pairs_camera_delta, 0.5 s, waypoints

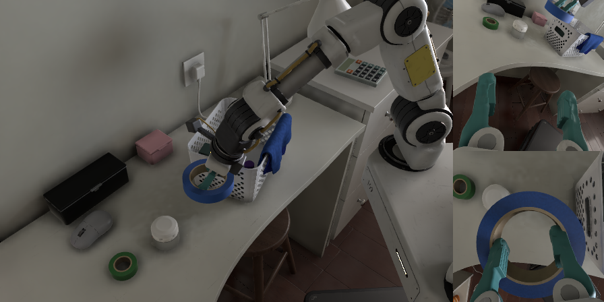R -39 57 893, -39 60 70, 28 -65 71, 48. L 87 334 642, -45 -37 81, 84 -47 25, 72. Camera 1572, 0 -73 -68

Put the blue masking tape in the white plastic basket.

R: position x=+31 y=-85 z=+68 rotation rx=+0.5 ry=+16.7 rz=+15.0 grip=+4 | L: position x=+0 y=+0 z=+0 rotation rx=-0.1 ry=-0.1 rz=+0.0
